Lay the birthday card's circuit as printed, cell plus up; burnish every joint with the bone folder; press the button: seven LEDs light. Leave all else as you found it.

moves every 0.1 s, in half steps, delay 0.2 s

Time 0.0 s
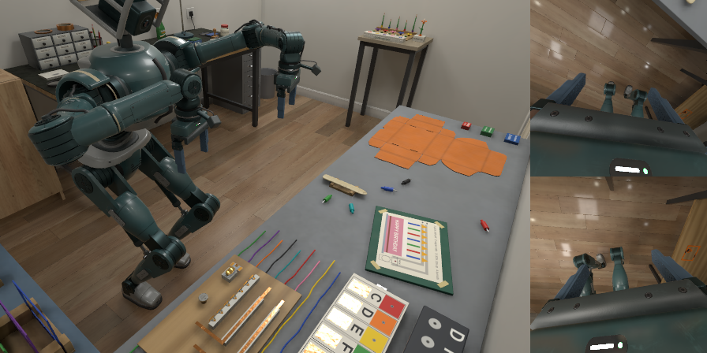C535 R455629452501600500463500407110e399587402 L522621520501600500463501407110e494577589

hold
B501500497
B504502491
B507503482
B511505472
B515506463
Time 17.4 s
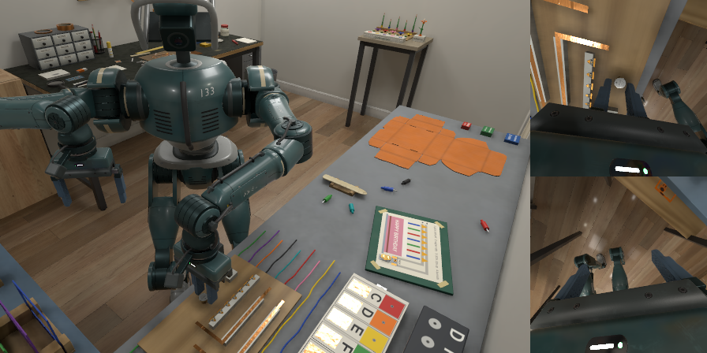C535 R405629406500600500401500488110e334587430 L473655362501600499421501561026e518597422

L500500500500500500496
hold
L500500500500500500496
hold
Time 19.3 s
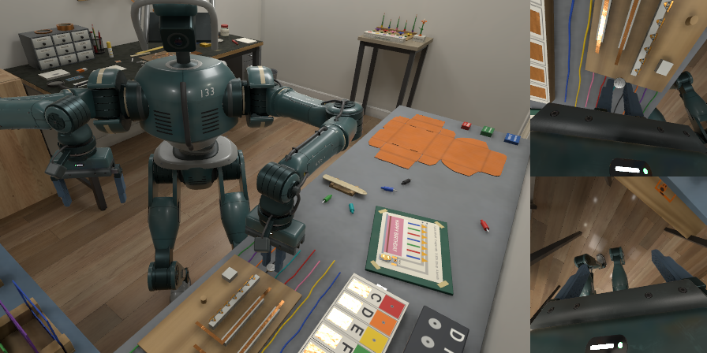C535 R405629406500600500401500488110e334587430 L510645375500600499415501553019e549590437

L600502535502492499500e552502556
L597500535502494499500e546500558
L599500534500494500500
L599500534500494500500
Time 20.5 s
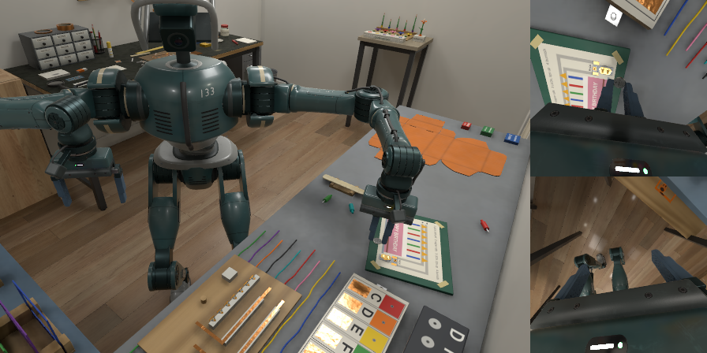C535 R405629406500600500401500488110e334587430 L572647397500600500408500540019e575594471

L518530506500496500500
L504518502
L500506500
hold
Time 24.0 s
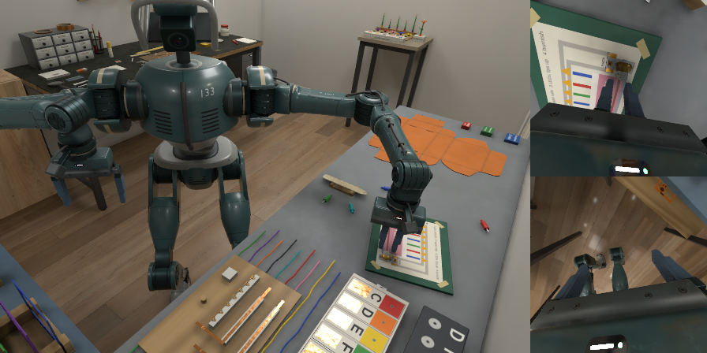C535 R405629406500600500401500488110e334587430 L579657400500600499407501537015e576598474

hold
L499500498
L498500494
L497500490
L496500488
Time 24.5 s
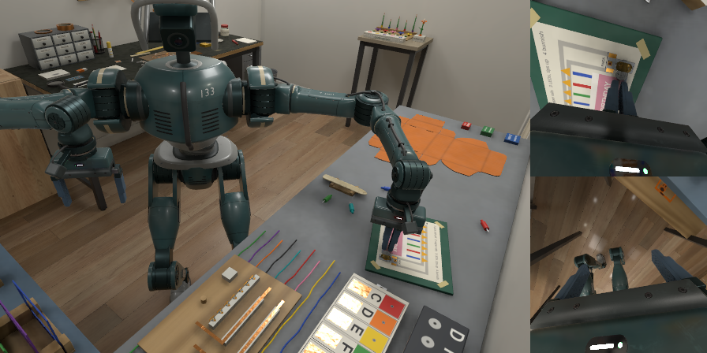C535 R405629406500600500401500488110e334587430 L579657399500600499407501537004e576598474

L494500487
L496500488
L495500491
hold
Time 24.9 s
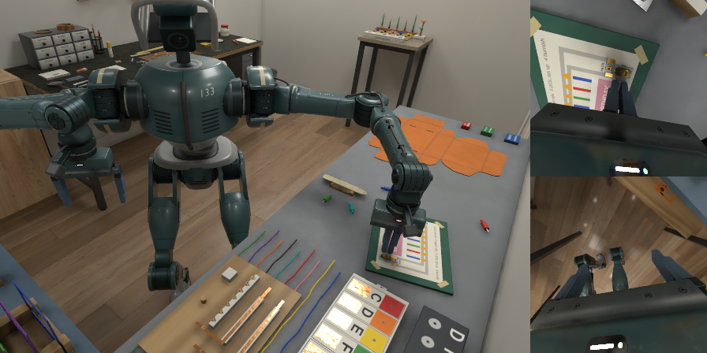C535 R405629406500600500401500488110e334587430 L578657397500600500407501537004e575598472

hold
hold
L501486504500502500512
L501472507
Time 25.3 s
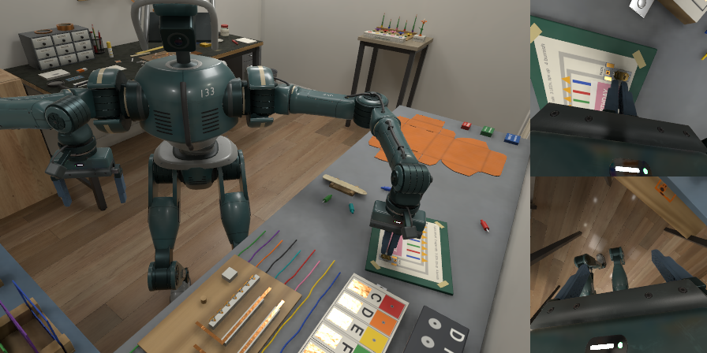C535 R405629406500600500401500488110e334587430 L577657396501600500407501537004e575598471

L486456498498504501500
L463450486500508500500e494478489
L436456472500510500500
L416474462500510500500
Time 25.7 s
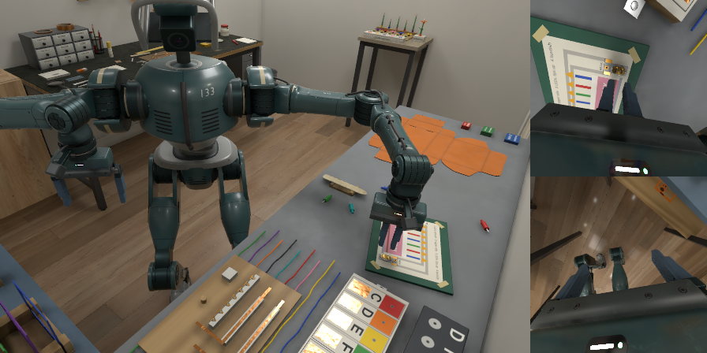C535 R405629406500600500401500488110e334587430 L575650396500600499408500539016e575596472

L407490457500510500500
L404498457500508500500
L404500457500508500500e468492444
L405500458500508500500e462488440
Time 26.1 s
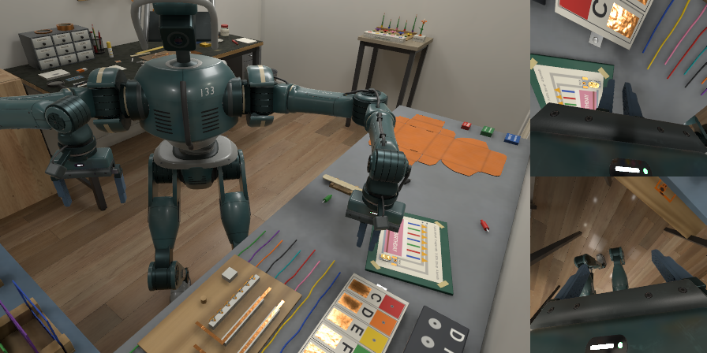C535 R405630406500600500401500488110e334587430 L558645388501600499411501546016e572593464

L404500457500508500500e458490441
L404500457500510500500e453496438
L404500457500510500500e448498439
L404500457498508501500e445494444
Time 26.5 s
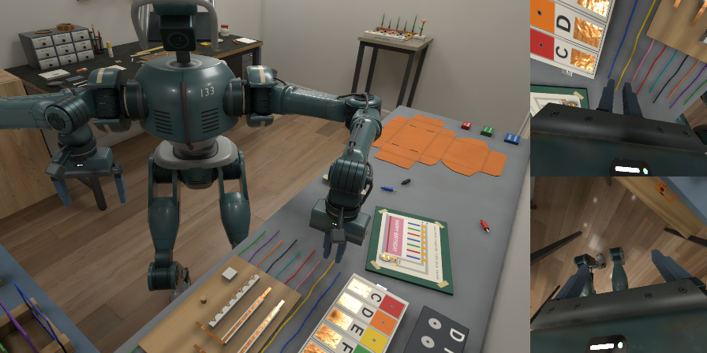C535 R405630406500600500401500488110e334587430 L538645379501600499414501551016e564591451

L405502458498508501500
L409504460500508500500
L419508463500508500500
L431516468500508500500
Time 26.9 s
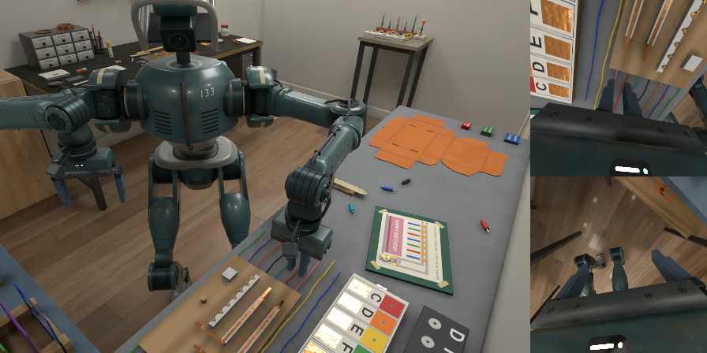C535 R405630406500600500401500488110e334587430 L517645370501600499418501557016e552591439

L454520478498506501500
L473522488498504501500
hold
L497504500
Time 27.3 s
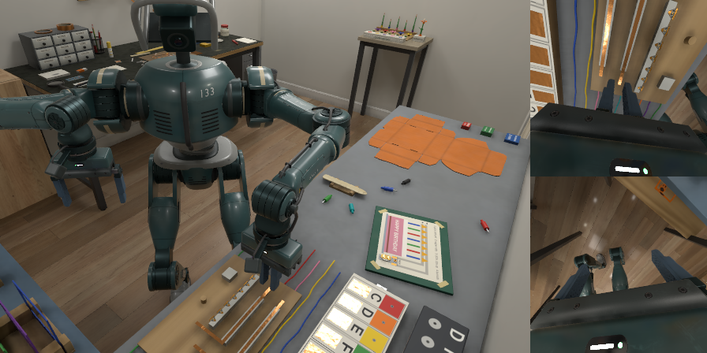C535 R405629406500600500401500488110e334587430 L505649364501600499420501560016e540593431

hold
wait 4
L500510500
L501518502
L500522503
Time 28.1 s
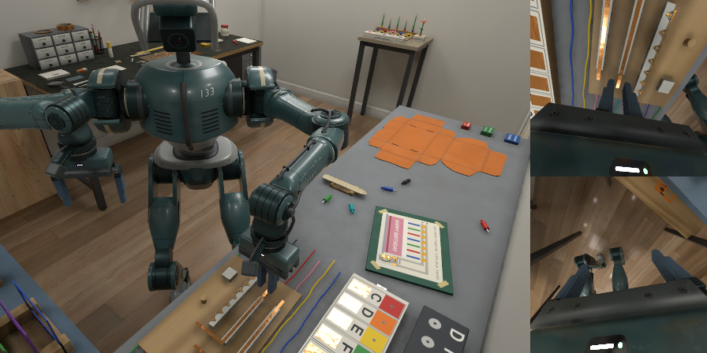C535 R405630406500600500401500488110e334587430 L504650364500600499421501561016e540594430

L501518502
L500516500
L500512500
L500508500
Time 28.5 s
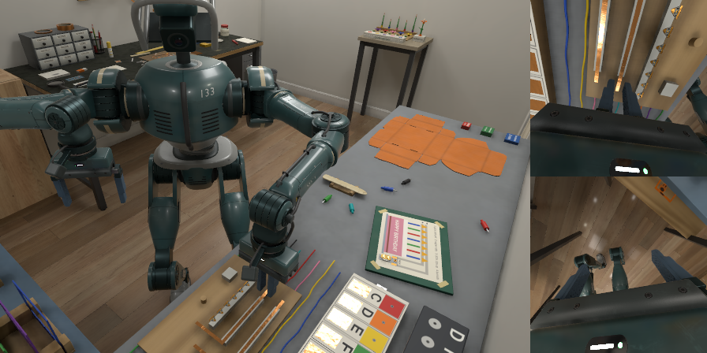C535 R405629406500600500401500488110e334587430 L504654365500600499421501561016e540595430

hold
hold
L500500500502500499497
hold
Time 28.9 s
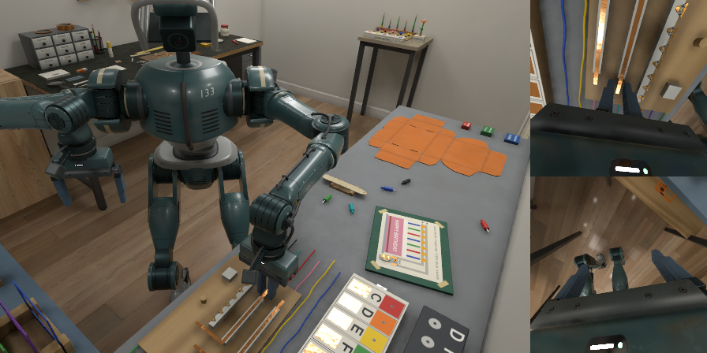C535 R405629406500600500401500488110e334587430 L504656365500600499421501561016e540596430

hold
L500500500500500500497
hold
L500500500500500500497
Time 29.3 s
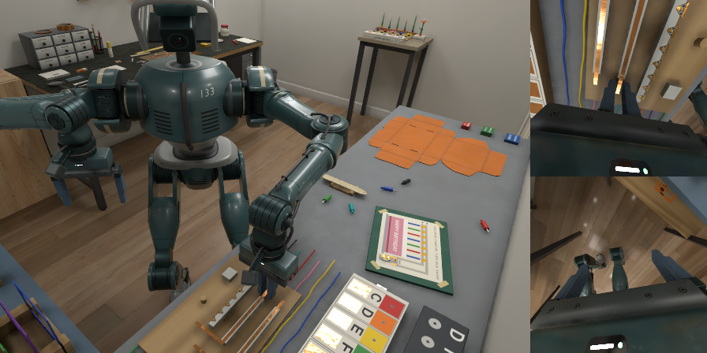C535 R405630406500600500401500488110e334587430 L504656365501600499421501561013e540596430

hold
L500500500
hold
hold
L500490500e500490500
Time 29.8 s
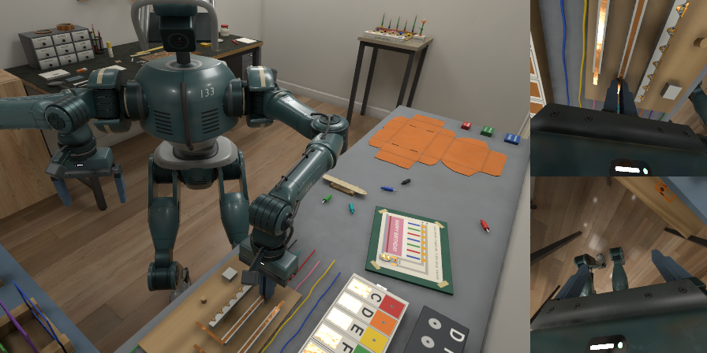C535 R405629406500600500401500488110e334587430 L504656365501600499421501561005e540596430

L500480500e500482503
L500474500
L504472502
L520466509498498501500
L543466522500494500500
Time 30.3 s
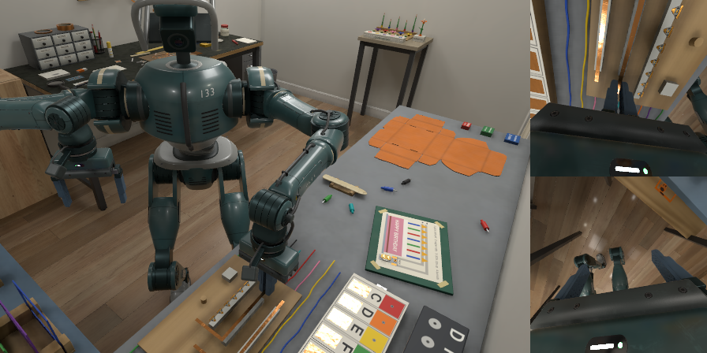C535 R405630406500600500401500488110e334588430 L504653365501600500421501561005e540594430

L572476535500492500500
L587486545500494500500
L597496551501494502500e573494562
L597498551501494502500
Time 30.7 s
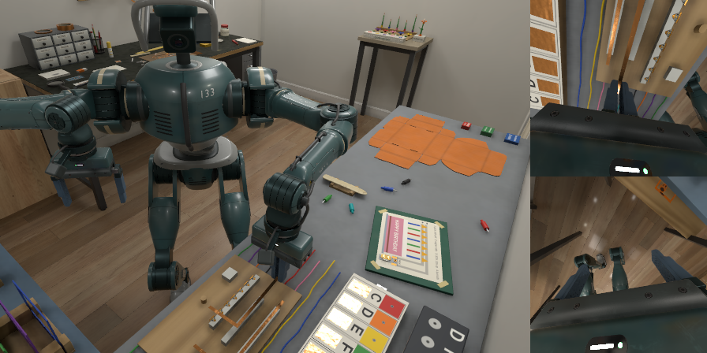C535 R405629406500600500401500488110e334587430 L512646369501600499419501558005e547591435

L596500549500494500500
L596502549502494499500
L600500551502492499500
L597498551500494500500
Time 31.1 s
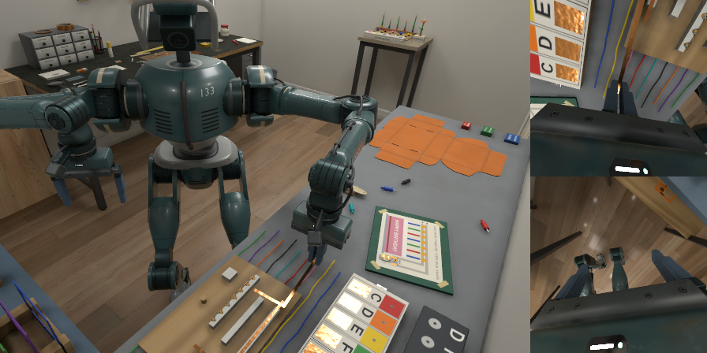C535 R405630406500600500401500488110e334587430 L533645379500600499416501555005e562591449

L597498551500494500500
L596500549500494500500e531500565
L598500549500492500500
L597500551500492500500
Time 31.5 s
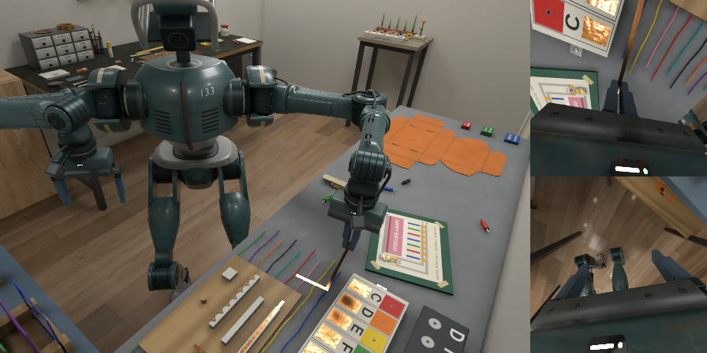C535 R405629406500600500401500488110e334587430 L553645390500600499414501551005e571593463

L597500551502494499500
L597500551502494499500
L597500551500494500500
L597502551500494500500
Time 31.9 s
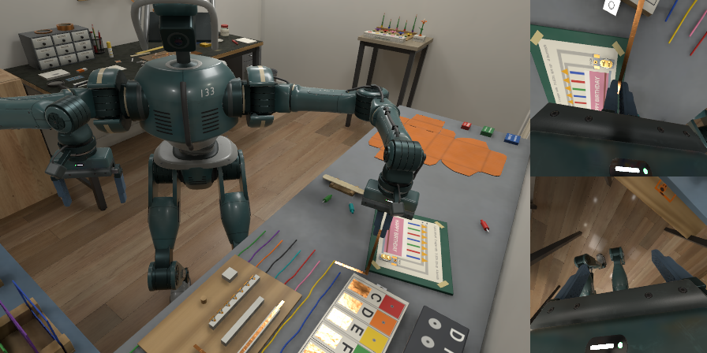C535 R405629406500600500401500488110e334587430 L574645401500600499411500546005e576594476

L597504551502494499500
L593508549502492499500
L579520541500492500500
L565532533499494498500
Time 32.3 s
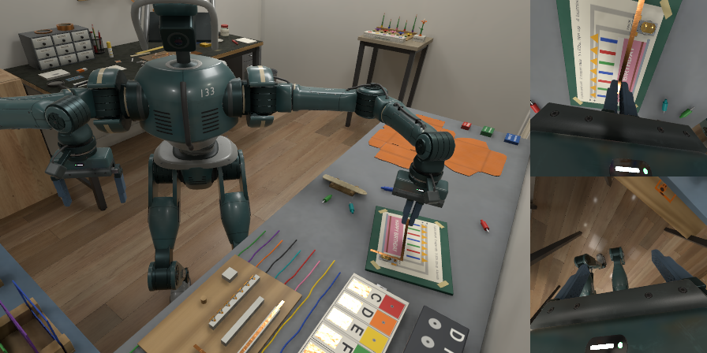C535 R405629406500600500401500488110e334587430 L595646411500600500409500542005e579597484

L541536519499496498500
L517532509
L504518502502498499500
L500506500e497494500
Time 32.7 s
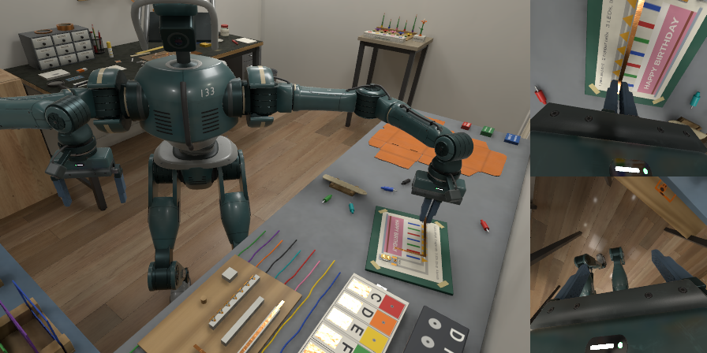C535 R405629406500600500401500488110e334587430 L608651418500600499407500538005e579598488

L500500500500500500500
hold
hold
hold
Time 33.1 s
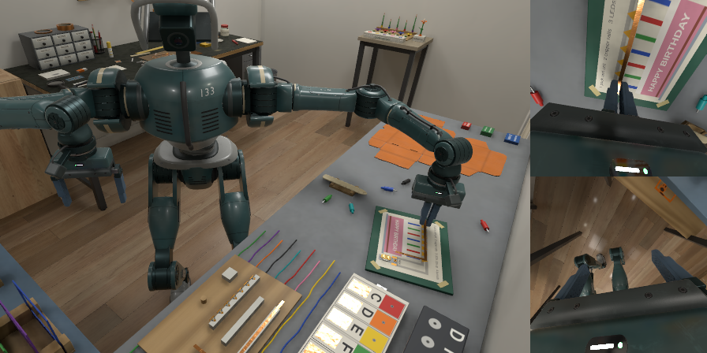C535 R405629406500600500401500488110e334587430 L609654419500600500407500537005e579598488

hold
L498508501502500499500
L497518503
L498518501503500500500
L500512500
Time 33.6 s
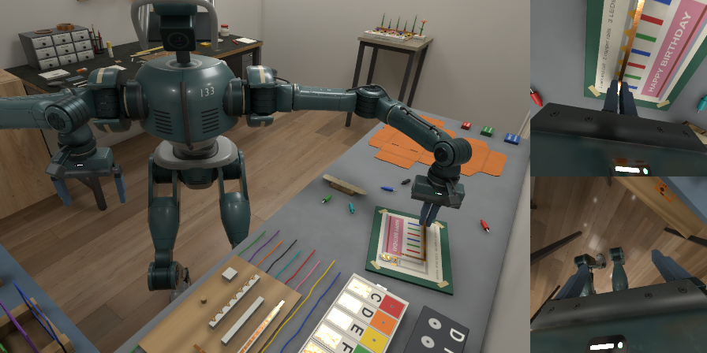C535 R405630406500600500401500488110e334587430 L609655419501600500407500537005e579598488

L499508498
L500506500
L500504500
L500502500500500500504
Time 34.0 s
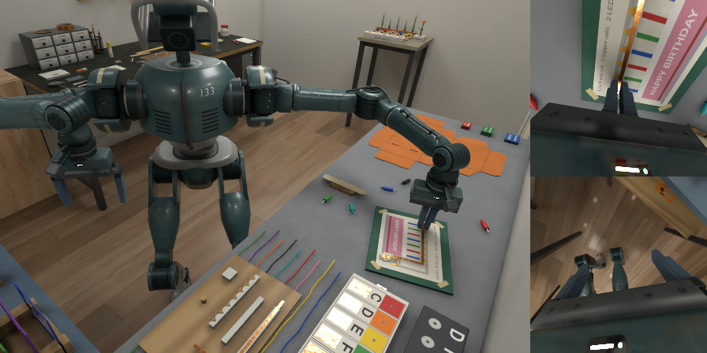C535 R405630406500600500401500488110e334587430 L609657419500600501407500537005e579599487

hold
hold
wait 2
L500496500
L498492501
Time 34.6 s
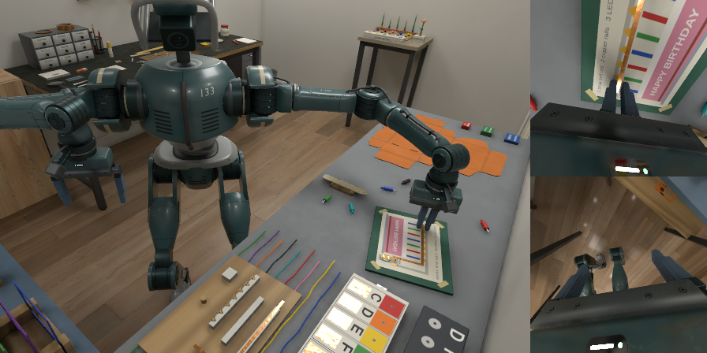C535 R405629406500600500401500488110e334587430 L609658419500600501407500537009e579599487

L496492501
L494496502
L494500502
L496502501
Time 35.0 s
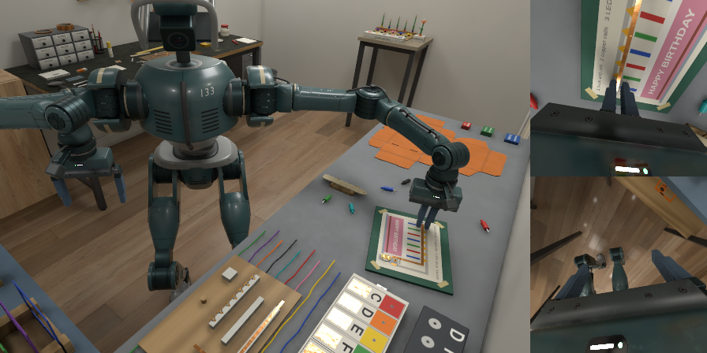C535 R405629406500600500401500488110e334587430 L608657419500600501407500537009e579599487

L498504501
L498506501
L500508500
L500506500
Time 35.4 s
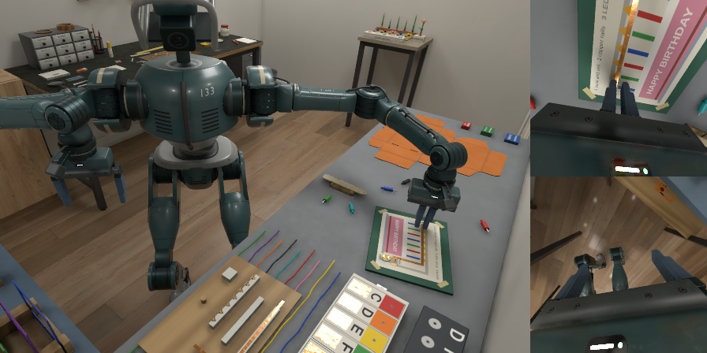C535 R405630406500600500401500488110e334587430 L607657420500600501407500537009e579599488

L500504500
hold
hold
L500488500500500500507
L497472497
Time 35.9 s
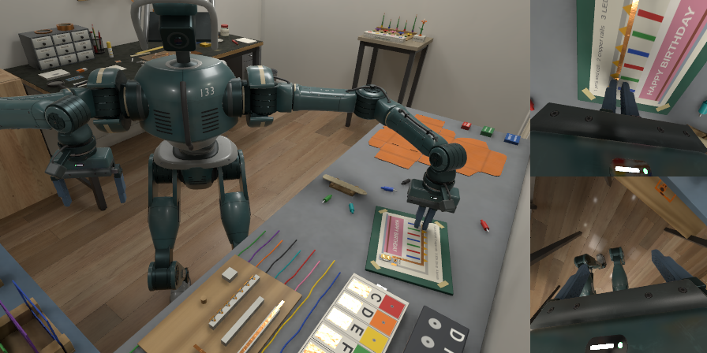C535 R405629406500600500401500488110e334587430 L607658420500600501407500537009e579599488

L487452490500502500500
L469444481500506500500
L444454465500508500500
L426472452500506500500
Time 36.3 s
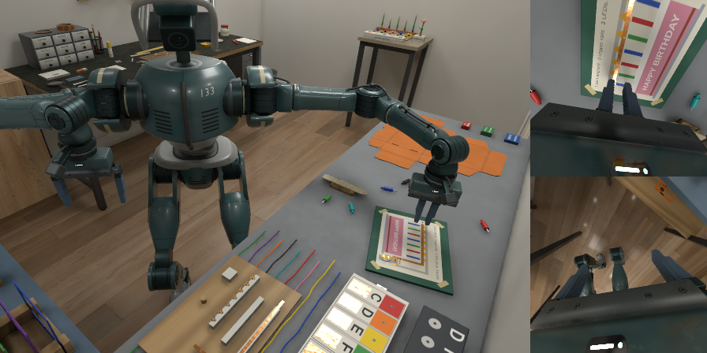C535 R405629406500600500401500488110e334587430 L606651418500600501408500538016e579598488

L414488444500506500500e493488462
L411496443500506500500e491486456
L411500443500508500500e488488453
L413500442500508500500
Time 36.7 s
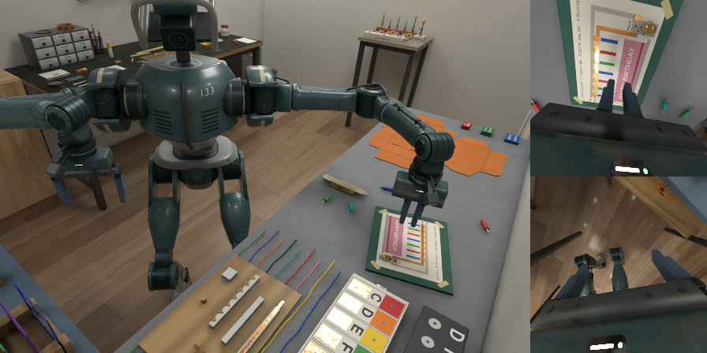C535 R405629406500600500401500488110e334587430 L590645408501600501410501543016e578596483

L411502443498506501500
L411502443498506501500
L411500443500506500500
L413500442500506500500
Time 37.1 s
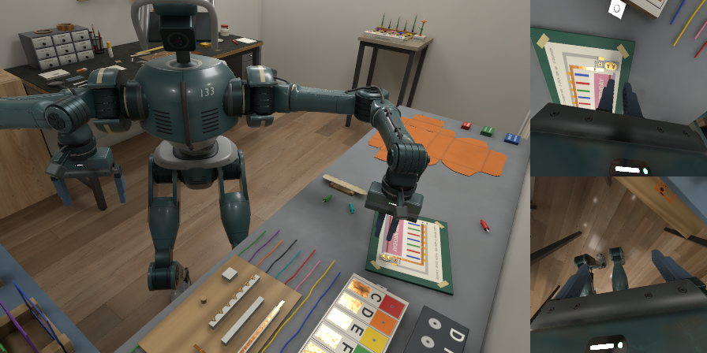C535 R405629406500600500401500488110e334587430 L571645396501600500412501547016e575594472

L411500443498506501500e465488433
L411500443498506501500e460488434
L414498444498506501500e456492435
L411502443500508500500e449498433
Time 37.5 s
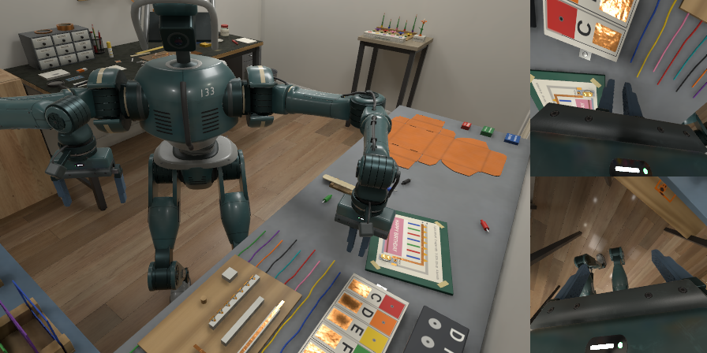C535 R405629406500600500401500488110e334587430 L552645384501600500414501551016e569593459

L413502442500508500500e443498435
L410500442498508501500e437498435
L412502445498506501500e434500440
L415504445498506501500e429500444
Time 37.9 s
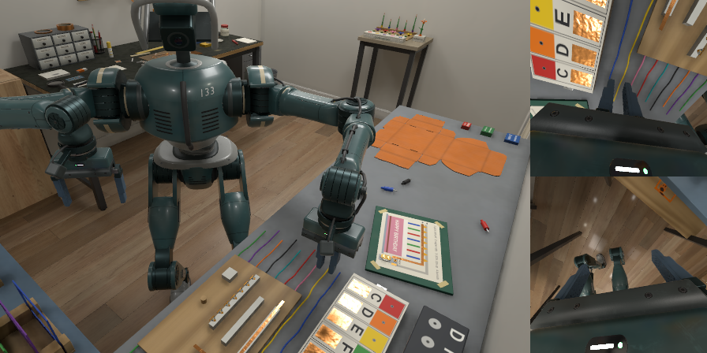C535 R405630406500600500401500488110e334587430 L533645372501600500417501556016e558591444

L423508452500506500500
L436514459500506500500
L458520473
L478522485497502500500
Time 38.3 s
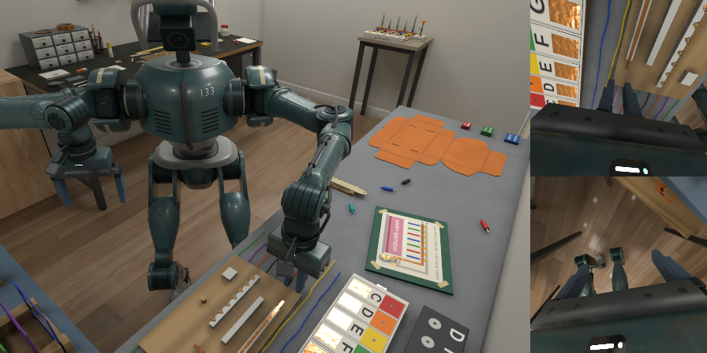C535 R405629406500600500401500488110e334587430 L516647361501600500420500559016e543592432

L492512493497502500500
hold
L500500500
hold
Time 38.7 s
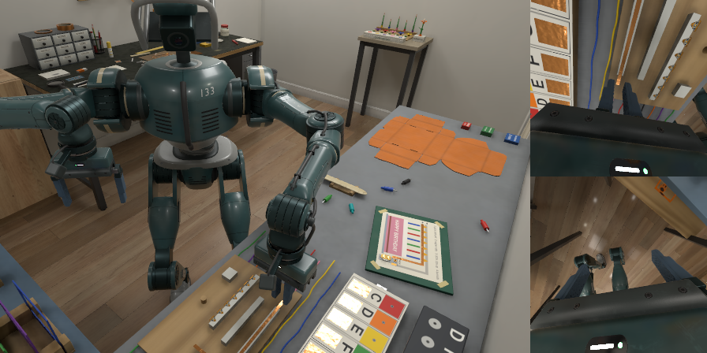C535 R405629406500600500401500488110e334587430 L511650358501600499421501561016e536594429

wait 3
L501508502
L501518502
L501520502
L502518499
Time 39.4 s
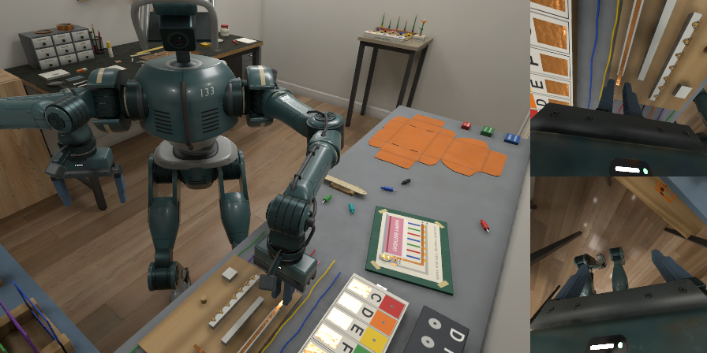C535 R405629406500600500401500488110e334587430 L511651358501600499421501561016e537594429

L502516499
L500514500
hold
L500502500
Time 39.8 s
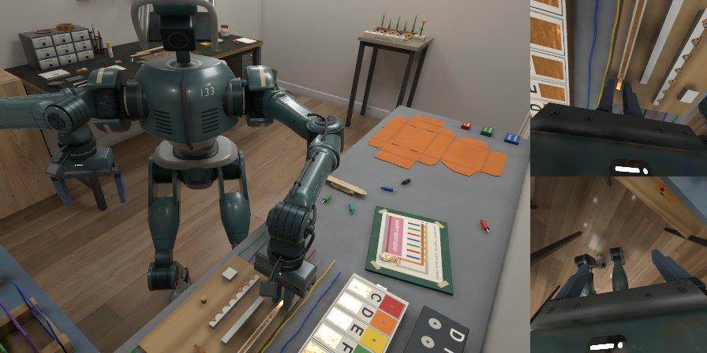C535 R405630406500600500401500488110e334587430 L512655358501600499421501561016e537596429

L500500500500500500497
hold
L500500500500500500496
L500500500500500500497
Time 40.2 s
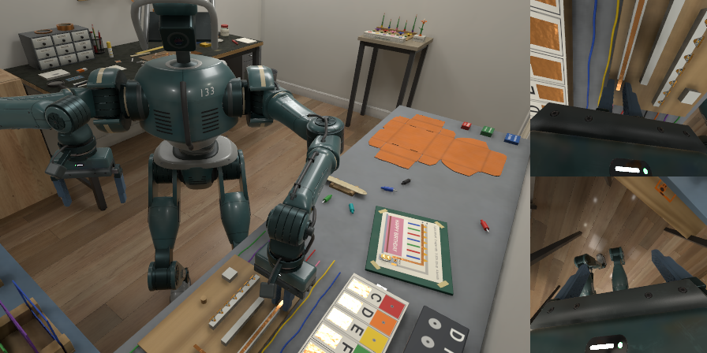C535 R405629406500600500401500488110e334587430 L511656358501600499421501561013e537597429

hold
L500500500500500500497
hold
hold
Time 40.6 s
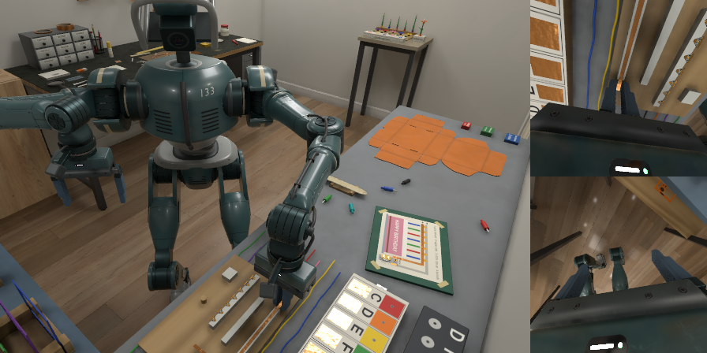C535 R405629406500600500401500488110e334587430 L511656358501600499421501561006e537597429

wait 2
L500490500
L500482500
L500474500
L504472502501498502500
L520466512501496502500
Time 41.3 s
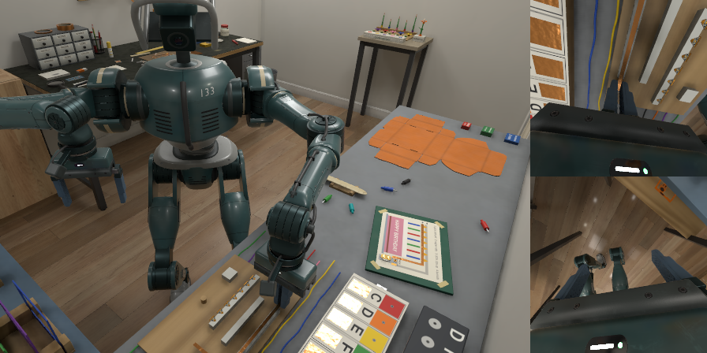C535 R405629406500600500401500488110e334587430 L511654358501600499421501561006e537596429

L543466525500496500500
L565476540500494500500e562478542
L582488552500494500500
L592494557502494499500
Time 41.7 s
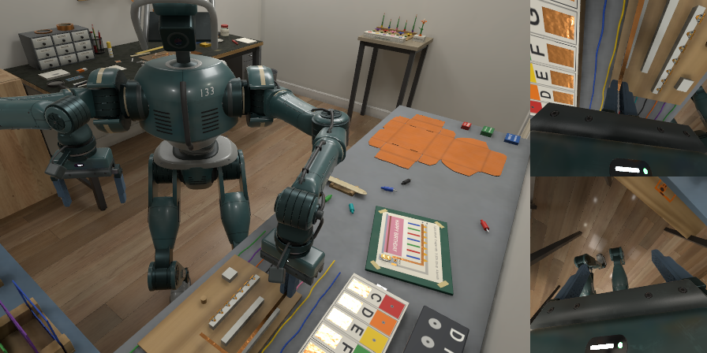C535 R405630406500600500401500488110e334587430 L516647361500600499419501559006e541593431

L592498557502494499500
L592500557500492500500
L592500557501492502500
L592500557501494502500
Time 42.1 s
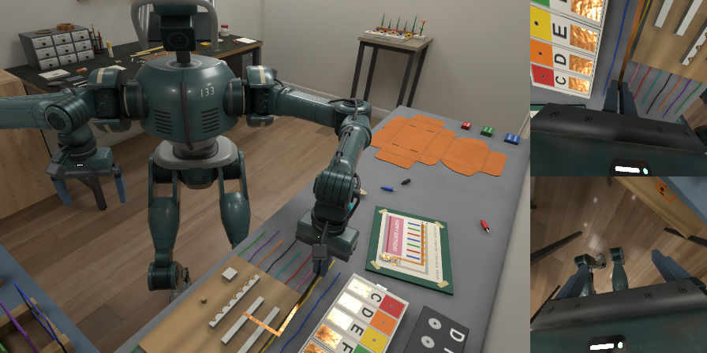C535 R405630406500600500401500488110e334587430 L534645372501600499417501556006e557591444

L592500557500494500500e544498565
L592500557500494500500
L591498556500494500500
L592500557502494499500
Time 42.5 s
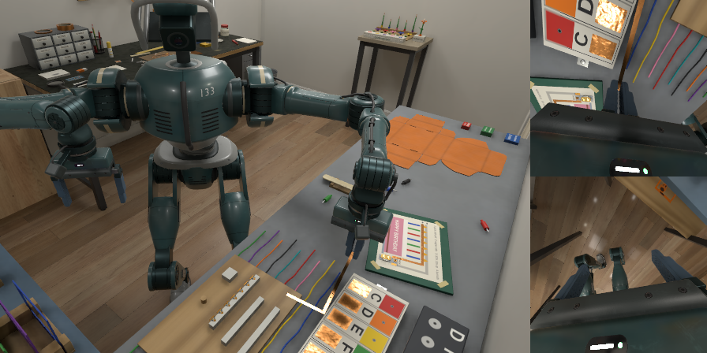C535 R405630406500600500401500488110e334587430 L554645384500600499414500551006e568592458

L593500559502494499500
L595500557500492500500
L593500556500492500500
L592500557500494500500
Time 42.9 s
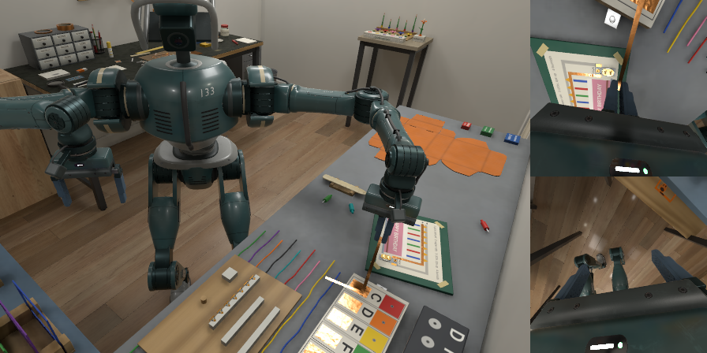C535 R405630406500600500401500488110e334587430 L573645396500600500412500547006e575594471

L592500557502494499500
L592504557502494499500
L588510555500494500500e505500532
L577522548500492500500
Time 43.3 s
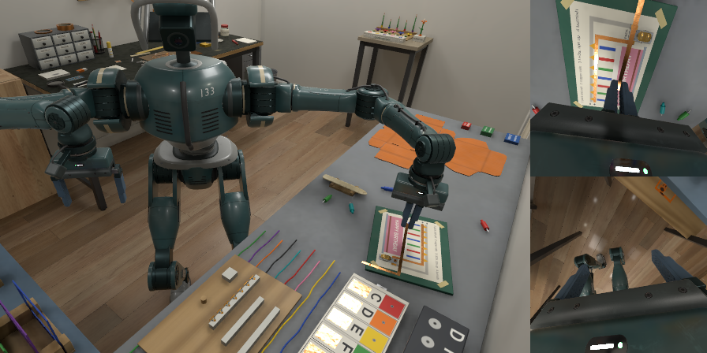C535 R405629406500600500401500488110e334587430 L593645408500600499410500543006e578596482

L560532537499492498500
L536538522
L517532509500498500500
L505518503500498500500
